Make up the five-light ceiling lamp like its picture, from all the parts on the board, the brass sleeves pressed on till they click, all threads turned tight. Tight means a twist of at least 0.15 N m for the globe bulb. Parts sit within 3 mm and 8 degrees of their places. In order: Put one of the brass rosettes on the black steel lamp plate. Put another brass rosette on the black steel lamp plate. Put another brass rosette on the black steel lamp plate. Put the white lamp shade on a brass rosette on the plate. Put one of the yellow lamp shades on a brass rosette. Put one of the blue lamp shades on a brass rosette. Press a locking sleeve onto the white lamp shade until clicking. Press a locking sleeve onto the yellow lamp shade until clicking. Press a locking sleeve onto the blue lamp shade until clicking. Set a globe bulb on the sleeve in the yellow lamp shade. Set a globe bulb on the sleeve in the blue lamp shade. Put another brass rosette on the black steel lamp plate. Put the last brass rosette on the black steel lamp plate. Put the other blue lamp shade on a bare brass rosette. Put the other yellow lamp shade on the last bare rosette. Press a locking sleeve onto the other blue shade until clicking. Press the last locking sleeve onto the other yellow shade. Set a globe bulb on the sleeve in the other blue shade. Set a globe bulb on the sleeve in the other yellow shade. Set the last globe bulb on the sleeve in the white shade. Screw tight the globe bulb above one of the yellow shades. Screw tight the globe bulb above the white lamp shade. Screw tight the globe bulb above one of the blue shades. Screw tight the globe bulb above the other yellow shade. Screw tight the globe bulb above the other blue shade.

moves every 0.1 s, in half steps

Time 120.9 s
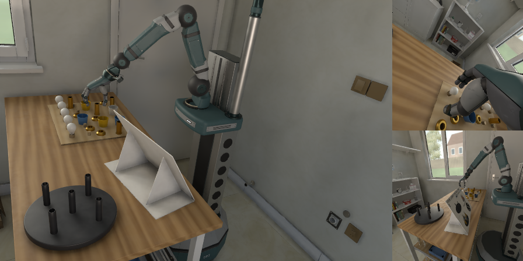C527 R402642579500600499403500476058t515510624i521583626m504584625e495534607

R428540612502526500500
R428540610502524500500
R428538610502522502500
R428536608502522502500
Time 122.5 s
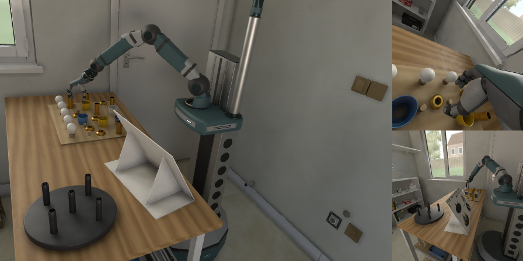C527 R357666645500600500402500520058t515510624i521583626m504584625e456562628

hold
R498510500
R498524500500500502500
R496544500
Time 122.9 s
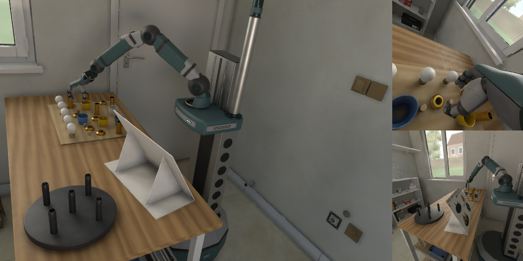C527 R357668645500600500402500520058t515510624i521583626m504584625e455563628

R494558500
R494566500
R496568500
R498564500
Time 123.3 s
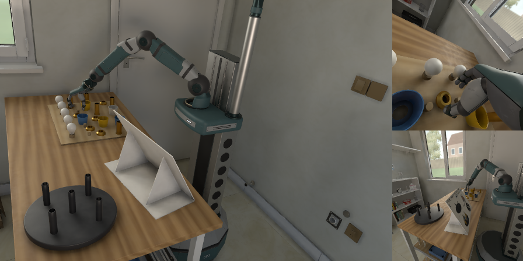C527 R356682645500600500402500520058t515510624i521583626m504584625e450571629

R500558500500500500500
R500544500
R500528500
R502514500
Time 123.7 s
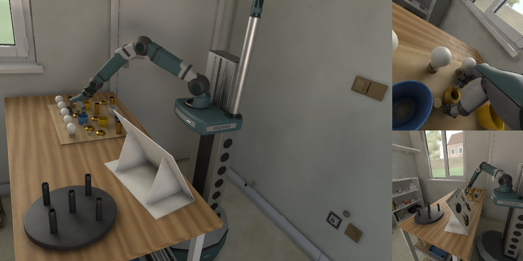C527 R356691645500600500402500520058t515510624i521583626m504584625e447578630

hold
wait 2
Rt500504500i500495500m500495500
hold
Rm500495500
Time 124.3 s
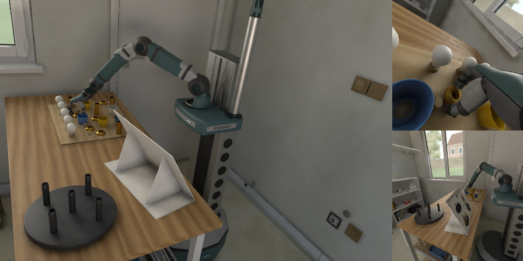C527 R356692645499600500402499520054t515512624i521580626m504581625e447578630

Rt500504500i500495500m500495500
Rt500504500i500495500m500495500
Rt500504500i500495500m500495500
Rt500504500i500494500m500495500
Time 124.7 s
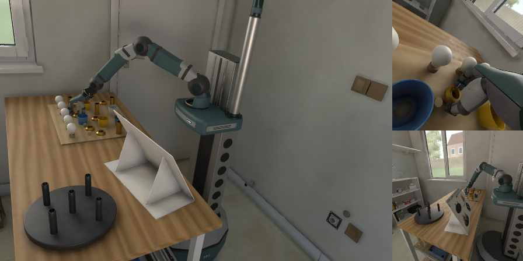C527 R356692645499600500402499520046t515515625i521577626m504575625e447578630

Rt500505500i500494500m500495500
Rt500500499i500493500m500500499
Rt500503499i500497499m500499499
Rt500509499i500494498m500497499
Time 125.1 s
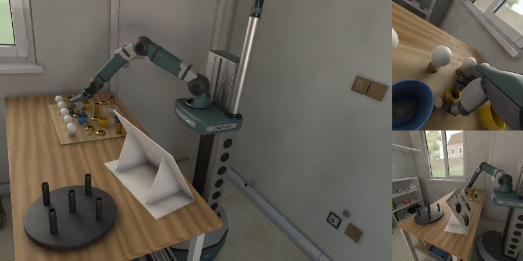C527 R356692645499600500402499520044t515515624i521573626m504573625e447578630

Rt501516498i500491498m500495499
R502496500t501518498i500489498m500494499
R500482500
R502460492500498500500i499489498
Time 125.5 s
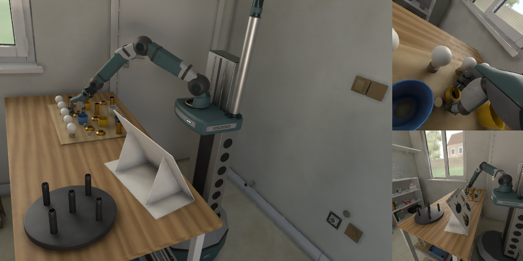C527 R356690645500600500402500520041t515517624i522573625m504572625e447577630

R509434478500496500500t501516497
R518422459500494500500
R525422437500490500500
R532430416500486500500
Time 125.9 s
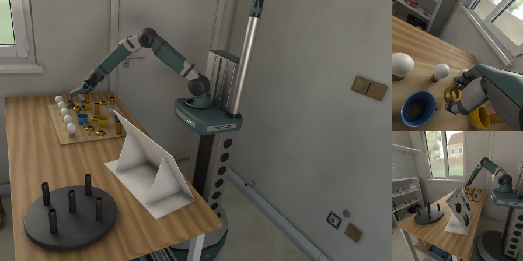C527 R359676636499600500401499516041t515517624i521573626m504572625e454565625

R537440398500484498500
R542450386500482498500
R542460380500480498500
R543466374500478498500
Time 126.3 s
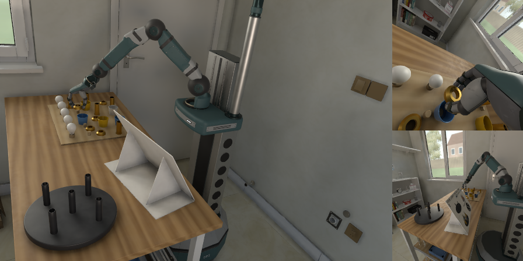C527 R367665617499600500400499504041t515517624i521573626m504572625e463553615

R543474372500476498500
R543480370500476500500
R541484368498476500500
R541488366498474498500
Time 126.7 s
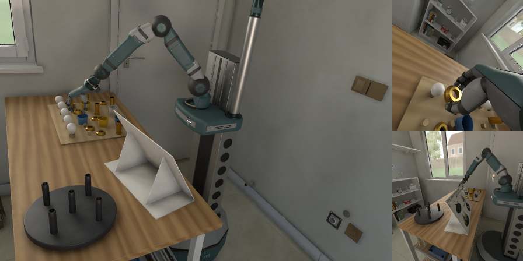C527 R377660588499600500401499485041t515517624i521573626m504572625e470547606

R541492366500474498500
R541494366500474500500
R541496366498474500500
R541498364498474500500
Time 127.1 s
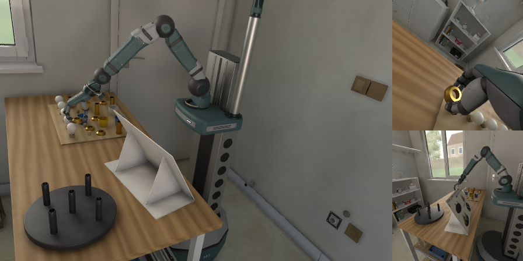C527 R386658561499600500406500466041t515517624i521573626m504572625e474546596

R541500366500474500500
R541500366500474500500
R541500366500476500500
R541502366498476500500
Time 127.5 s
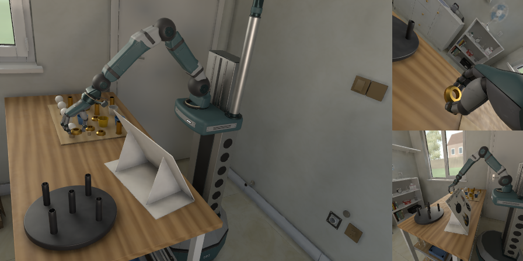C527 R394658534500600500414500448041t515517624i521573626m504572625e475549586

R541502366498476500500
R541502368500478500500
R541502368500478500500
R541502368500478500500
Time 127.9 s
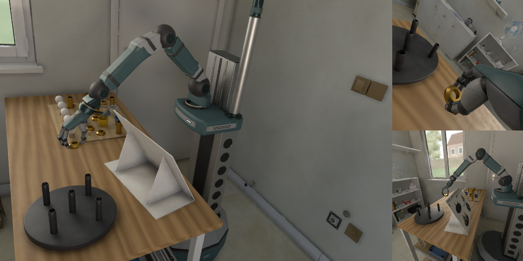C527 R403658507500600500424500435041t515517624i521573626m504572625e476554574

R541500368498480500500
R539498370498482500500
R539498370498482500500
R539498374500482500500
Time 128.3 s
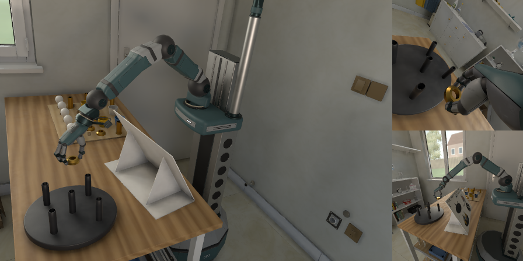C527 R411658479500600500435500424041t515517624i521573626m504572625e478563562

R536494382498484500500m501493498
R532492391498486500500
R529492403498488500500
R524496423498490502500
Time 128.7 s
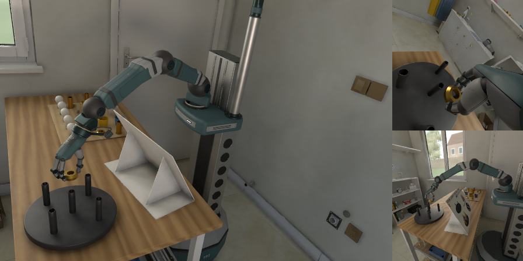C527 R418657456500600501443501418041t515517624i521573626m505572625e479577551

R517502449498494502500
R509502472
R503502488
R500502498500500500500
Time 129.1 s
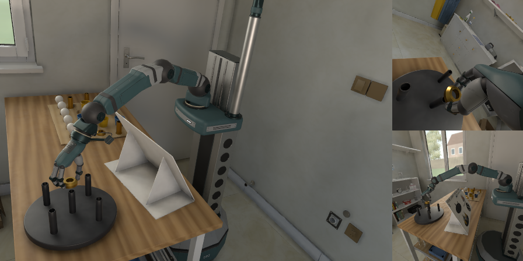C527 R420657449500600500446500416041t515517624i521573626m505572625e479583547

R500498500
hold
hold
hold
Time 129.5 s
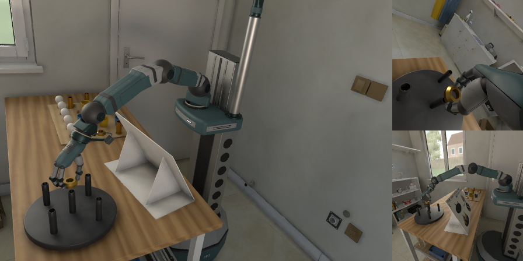C527 R420657449500600500446500416041t515517624i521573626m505572625e479583547

R502510502
R504522504
R504532502
R504536502
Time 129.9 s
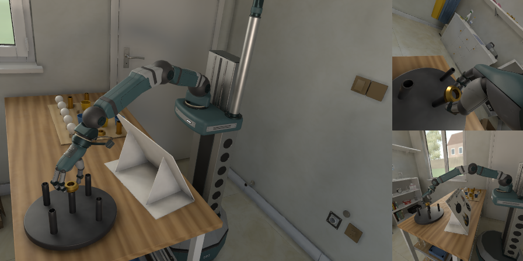C527 R421662449500600500446500416041t515517624i521573626m505572625e479584547

R502534502
R500530500
R500536500
R500546500
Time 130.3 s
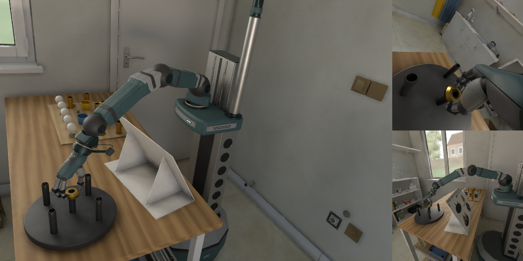C527 R421670449500600500446500416041t515517624i521573626m505572625e479587546

R500560500
R500566500
R500562500
R500552502
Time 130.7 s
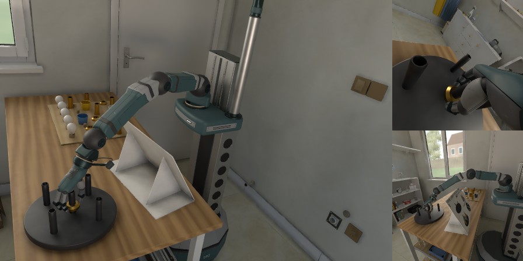C527 R421683449500600500446500416041t515517624i521573626m505572625e478595544

R500536500
R500524500
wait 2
R500504502t500513498i500492498m500495498
Rt500504500i500497500m500498500
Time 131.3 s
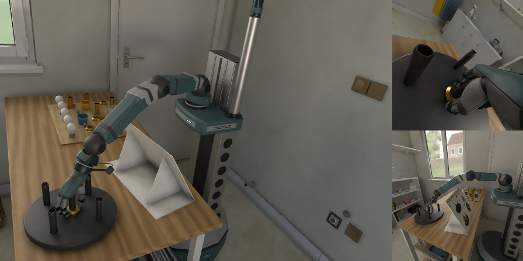C527 R421687449500600500446500416041t515516624i521572625m505572625e477599543

Rt500499500i500501500m500501500
R500502500t500497500i500503500m500503500
Rt500496500i500506500m500505500
Rt500492500i500512500m500511500
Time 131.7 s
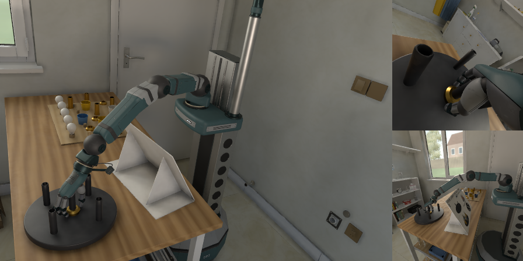C527 R421687449500600500446500416046t515513624i521574625m504575625e477599543

Ri500513500m500509500
Rt500497500i499511500
Rt500502500i499507499
hold
